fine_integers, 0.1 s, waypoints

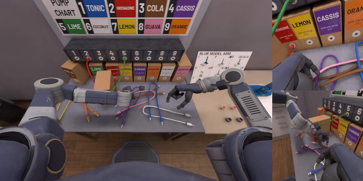R 320 -190 1023, -47 40 -79, 65 76 0, 26, tips 15 19 124, 15 76 126, 6 43 74, -10 40 66, -21 39 60. L 463 21 869, 12 -32 -94, -94 -35 0, 16, tips 15 -25 125, 15 -68 126, 6 -43 74, -10 -40 66, -21 -39 60. Base. Head 0 55. Camera 105 -1 1446, 57 0 -82, 0 -100 0
31995,-19040,102302,-8613,-23493,-2995,2596,1470,1860,12411,1493,7594,12590,605,4318,7401,-979,4035,6619,-2150,3879,5962,46284,2133,86895,23975,-16557,4145,1570,1454,-2509,12456,1548,-6824,12562,649,-4334,7426,-990,-4032,6607,-2125,-3928,5965,0,0,0,-2,9601

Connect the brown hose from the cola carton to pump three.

32013,-19062,102299,-8648,-23453,-2917,2642,1401,1836,12415,1490,7647,12583,572,4347,7380,-982,4044,6627,-2127,3871,5959,46268,2069,84887,23974,-16549,4142,1582,1441,-2503,12409,1511,-6852,12521,635,-4326,7378,-996,-4034,6618,-2134,-3875,5941,6,-63,1,98,9493
